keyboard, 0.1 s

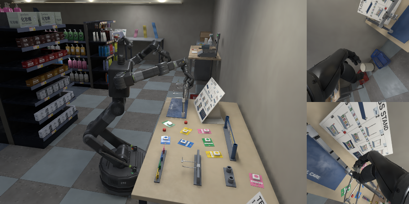R 295 608 1722, -36 84 -41, 93 31 -18, 14, tips 16 30 124, 24 59 126, 7 59 126, -10 43 56, -22 42 51. L 132 475 2122, 11 88 47, -97 0 23, 32, tips 15 -23 124, 24 -70 125, 6 -71 125, -10 -40 66, -21 -39 59. Base. Camera 827, 0 40 92, 100 -1 0

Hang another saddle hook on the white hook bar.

R> a1 f3 x13 L> x1
